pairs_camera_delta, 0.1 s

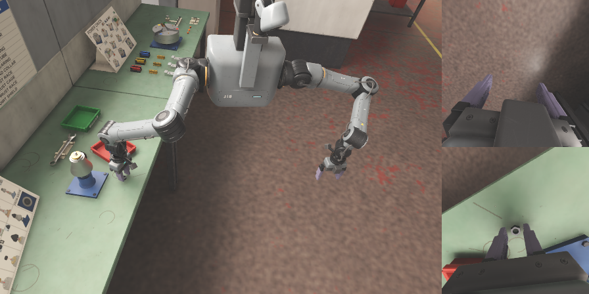R -453 133 1375, -7 68 73, -40 65 -65, 34. L 536 148 1474, -8 69 72, -99 1 -12, 94. Base. Camera 2043, 8 -69 -72

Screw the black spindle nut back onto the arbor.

R: position x=-1 y=+5 z=+6 rotation rx=-0.1 ry=+0.0 rz=+0.1 | L: position x=+0 y=+0 z=+0 | base forward=+0 left=+0 turn_left=+0.0
